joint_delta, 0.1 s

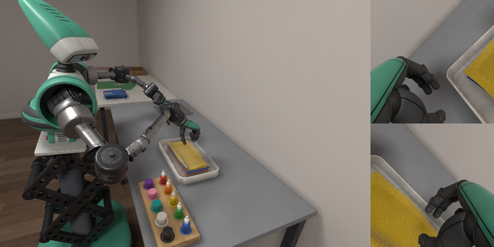R joints 41 62 -33 118 50 -70 31, 521 -248 949, 6 -1 -100, 98 19 6, 33, tips 15 23 124, 24 71 125, 6 71 125, -10 40 66, -21 39 59. L joints 93 26 -92 104 46 -72 73, 523 -36 950, 8 -1 -100, -97 24 -8, 32, tips 14 -23 124, 24 -71 126, 7 -71 126, -10 -40 66, -22 -39 59. Torso joints 256. Base. Camera 120 -1015 1446, 40 81 -43, 91 -42 5

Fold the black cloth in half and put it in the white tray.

R580393454446462426503504t500498500i500502500m500502500r500500500l500500500 L510555511485547530435504t501503500i500499500m500499500r500500500l500500500 T499 B500500500
